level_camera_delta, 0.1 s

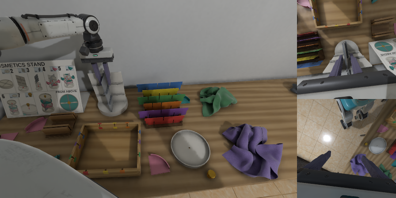R 368 240 -2, 0 100 0, -45 0 89, 128. L -218 382 524, 1 100 0, -100 1 -8, 30. Base. Camera 584, 0 69 72, 100 0 0

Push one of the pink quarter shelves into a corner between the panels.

R500500500 L500497500 B500500500
